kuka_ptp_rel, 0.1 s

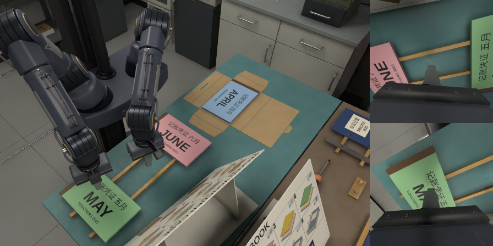R joints 18 23 -6 109 -24 43 12, 395 -373 61, -1 0 -100, 33 94 0, 0. L joints -45 72 1 59 -17 66 36, 453 -205 61, 0 1 -100, -33 -95 -1, 0. Torso joints 538. Base. Camera 935 -561 902, -45 51 -74, 75 66 0

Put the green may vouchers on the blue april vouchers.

R: PTP_REL {A1 3.34, A2 1.15, A3 0.97, A4 -3.75, A5 1.01, A6 1.76, A7 -7.40}
L: PTP_REL {A1 -2.14, A2 2.48, A3 -0.62, A4 -4.07, A5 1.06, A6 1.43, A7 4.82}
